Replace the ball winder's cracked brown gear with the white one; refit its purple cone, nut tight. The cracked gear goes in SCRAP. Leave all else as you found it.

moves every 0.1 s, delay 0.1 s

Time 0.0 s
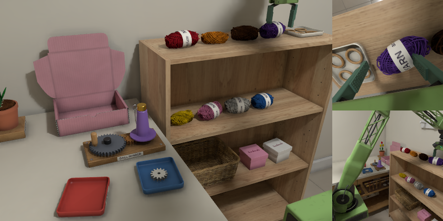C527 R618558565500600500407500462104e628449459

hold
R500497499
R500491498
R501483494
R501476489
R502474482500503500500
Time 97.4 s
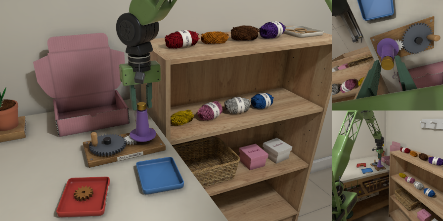C527 R482599454500600500408500460036e548452411

R500500500500460500500
R500500500500460500500
R500500500500460500500
R500500500500460500500
R500500500500460500500
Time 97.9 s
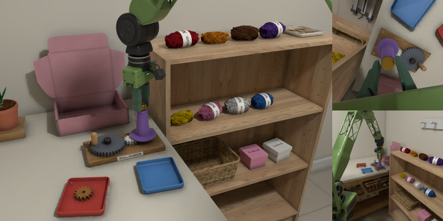C527 R482599454500600500461500408036e548452411

R500500500500460500500
R500500500500460500500
R500500500500460500500
R500500500500460500500
R500500500500460500500
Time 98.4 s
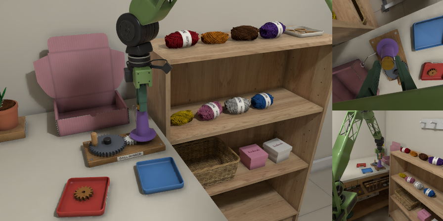C527 R482599454500600500534500406036e548452411

R500500500500460500500
R500500500500460500500
R500500500500460500500
R500500500500460500500
R500500500500460500500
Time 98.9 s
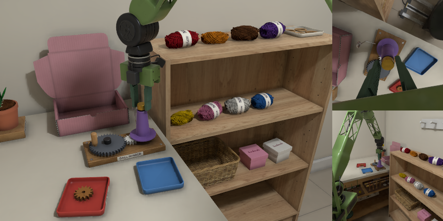C527 R482599454500600500590500455036e548452411

R500500500500460500500
R500500500500460500500
R500500500500460500500
R500500500500460500500
R500500500500459500500
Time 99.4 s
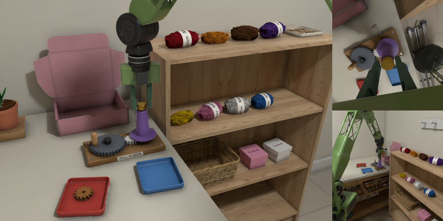C527 R482599454500600500596500529036e548452411

R500500500500459500500
R500500500500469500500
R500500500500486500500
hold
R500500500500500500500
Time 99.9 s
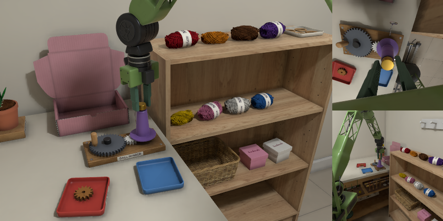C527 R482599454500600500569500572036e548452411

R500500500500500500464
hold
hold
hold
hold
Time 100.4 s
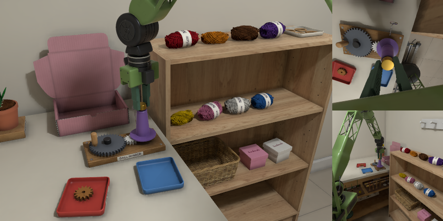C527 R482599454500600500569500572027e548452411

hold
R500500500500509500500
R500500500500525500500
R500500500500536500500
R500500500500540500500
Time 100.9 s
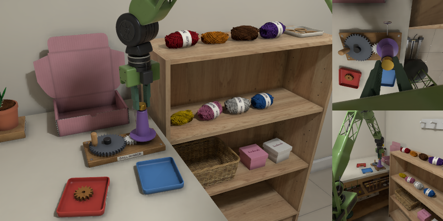C527 R482599454500600500584500553027e548452411

R500500500500540500500
R500500500500540500500
R500500500500540500500
R500500500500540500500
R500500500500540500500
